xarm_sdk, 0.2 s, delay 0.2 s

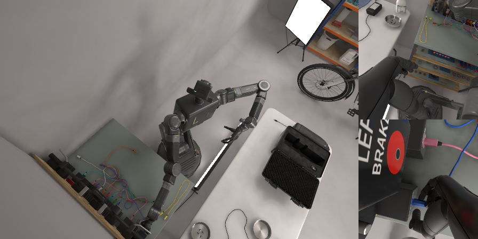R 514 -696 44, 72 -32 -62, -69 -17 -71, 9, tips 18 30 106, 17 66 108, 6 43 73, -10 40 64, -22 40 57. L 237 133 258, -63 -41 -66, -71 65 27, 96, tips 15 12 123, 21 -106 124, 4 -106 125, -13 -107 122, -28 -104 102. Base. Camera 539 -695 1720, -35 35 -87, 53 84 13
right.set_servo_cartesian([514.2, -696.2, 44.4, -131.3, -19.8, -97.4])
right.set_gripper_position(84)
right.move_thumb(17.8, 30.2, 106.4)
right.move_index(17.2, 66.4, 108.5)
right.move_middle(6.3, 43.1, 72.7)
right.move_ring(-10.3, 40.0, 64.1)
right.move_little(-21.7, 39.5, 56.7)
left.set_servo_cartesian([236.6, 133.4, 257.7, 158.0, -44.5, -116.8])
left.set_gripper_position(850)
left.move_thumb(15.0, 12.0, 123.1)
left.move_index(21.1, -105.7, 124.2)
left.move_middle(4.0, -106.2, 125.3)
left.move_ring(-12.5, -106.9, 121.5)
left.move_little(-28.1, -104.4, 102.2)
base.move(0.0, 0.0, 0.0)

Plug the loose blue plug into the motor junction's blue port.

right.set_servo_cartesian([494.4, -673.7, 49.5, -131.3, -20.0, -97.3])
right.set_gripper_position(85)
right.move_thumb(17.4, 28.5, 106.8)
right.move_index(17.5, 64.4, 107.8)
right.move_middle(6.3, 43.4, 74.1)
right.move_ring(-10.3, 40.4, 68.7)
right.move_little(-21.8, 39.6, 57.9)
left.set_servo_cartesian([237.2, 133.5, 257.5, 158.1, -44.6, -116.8])
base.move(0.0, 0.1, 0.0)
